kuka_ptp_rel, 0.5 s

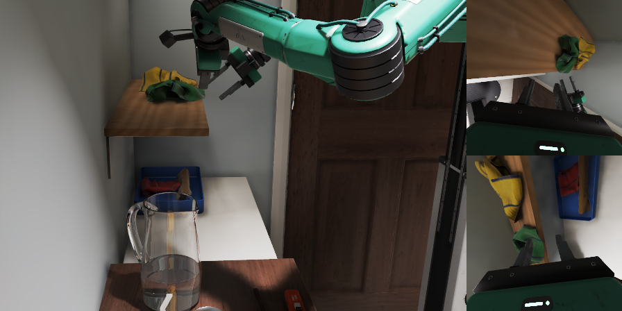R joints -6 27 -11 127 6 -67 -64, 533 -282 367, 77 0 -64, -64 0 -77, 48. L joints 54 31 -63 99 82 -59 -122, 586 -13 443, 7 -71 -70, 4 -70 71, 40. Torso joints 938. Base. Camera 639 1175 618, -10 -95 -30, -99 10 2

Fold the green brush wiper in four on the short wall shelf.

R: PTP_REL {A1 1.83, A2 0.11, A3 -0.26, A4 -2.91, A5 0.83, A6 1.30, A7 -0.39}
L: PTP_REL {A1 -2.32, A2 -8.46, A3 2.98, A4 -14.04, A5 9.35, A6 3.65, A7 -27.23}
